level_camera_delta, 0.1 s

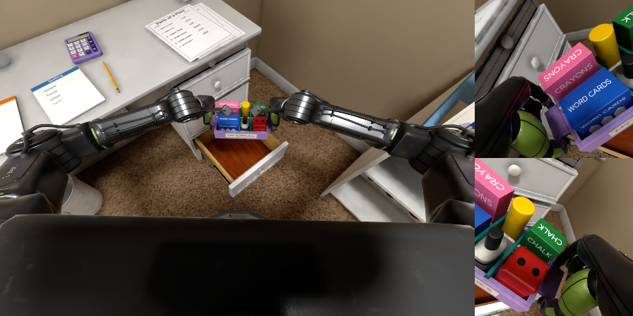R 121 561 406, -4 100 0, -6 0 100, 29, tips 15 16 124, 15 75 125, 6 45 63, -10 43 56, -22 42 51. L -93 560 411, 5 100 0, -13 1 -99, 28, tips 15 -19 124, 14 -78 125, 6 -45 62, -10 -43 56, -22 -42 51. Base. Head 1 65. Camera 1211, 0 90 43, 100 0 0

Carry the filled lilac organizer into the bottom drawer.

R500518500500500500485t501521496i503480495m500500501r500499500l500500500 L500518500500500500485t501480496i502520496m500500500r500500500l501501501 B500500500
